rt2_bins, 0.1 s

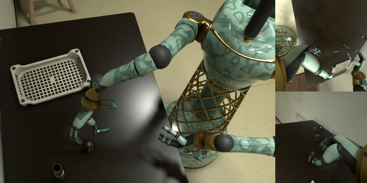R 553 -306 81, 19 38 -91, 89 -45 0, 41, tips 13 13 104, 18 67 105, 3 66 105. L 425 -86 142, 9 -100 0, 0 0 100, 73, tips 13 4 105, 18 -83 105, 4 -82 105. Camera 872 -25 1172, -45 -18 -87, -51 86 9

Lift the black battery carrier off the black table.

0 129 129 125 128 128 128 125 128 128 128 128 128 128 128 128 128 128 128 128 128 128 128 22 128 128 128 128 128 128 128 128 128
